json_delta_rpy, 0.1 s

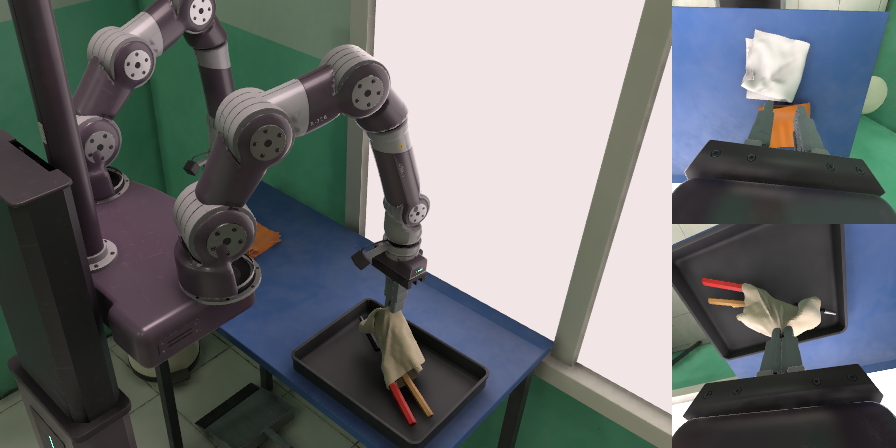R 373 -305 145, -5 0 -100, 9 100 0, 4. L 348 195 131, -17 1 -99, 16 99 -2, 30. Base. Camera -444 -913 1041, 60 56 -58, 69 -72 1

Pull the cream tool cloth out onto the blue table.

{"right": {"position": {"x": 0.8, "y": 0.9, "z": 4.8}, "rotation": {"roll": 0.0, "pitch": -0.4, "yaw": 0.0}, "grip": 0.00}}
